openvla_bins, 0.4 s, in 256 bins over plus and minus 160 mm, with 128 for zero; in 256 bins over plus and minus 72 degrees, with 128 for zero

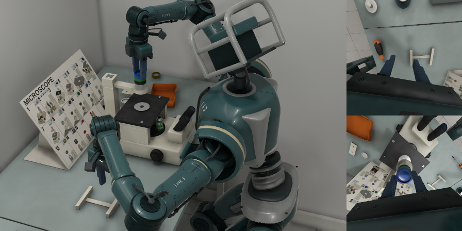R -118 -154 1734, -1 82 57, 52 49 -70, 41. L -188 204 1449, 1 82 57, -80 -34 50, 48. Base. Camera 1161, -1 -82 -56

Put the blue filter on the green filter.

127 128 128 128 128 127 120 128 128 128 128 128 128 112 128 128 128
